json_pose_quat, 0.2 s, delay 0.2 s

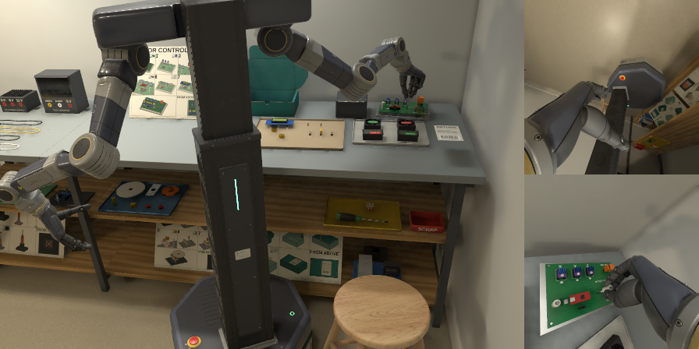R 241 -801 886, 0 -2 -100, 24 -97 2, 2, tips 15 37 124, 23 55 125, 6 54 125, -10 43 56, -22 42 51. L 25 425 748, 26 -89 -38, 48 -23 85, 96, tips 15 12 123, 21 -106 124, 4 -106 125, -13 -107 122, -28 -104 102. Base. Camera -1228 220 1545, 83 -24 -50, -30 -95 -6
{"right": {"position": [0.241, -0.801, 0.886], "rotation": [0.008, 0.993, 0.119, -0.003], "gripper": 0.002, "thumb": [0.015, 0.037, 0.124], "index": [0.023, 0.055, 0.125], "middle": [0.006, 0.054, 0.125], "ring": [-0.010, 0.043, 0.056], "little": [-0.022, 0.042, 0.051]}, "left": {"position": [0.025, 0.425, 0.748], "rotation": [0.555, 0.783, 0.281, -0.033], "gripper": 0.096, "thumb": [0.015, 0.012, 0.123], "index": [0.021, -0.106, 0.124], "middle": [0.004, -0.106, 0.125], "ring": [-0.013, -0.107, 0.122], "little": [-0.028, -0.104, 0.102]}, "base": [0.000, 0.000, 0.000]}

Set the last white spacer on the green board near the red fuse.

{"right": {"position": [0.241, -0.800, 0.881], "rotation": [0.024, 0.992, 0.120, -0.011], "gripper": 0.000, "thumb": [0.016, 0.048, 0.120], "index": [0.022, 0.049, 0.123], "middle": [0.006, 0.049, 0.123], "little": [-0.021, 0.041, 0.051]}, "base": [0.000, 0.000, 0.001]}
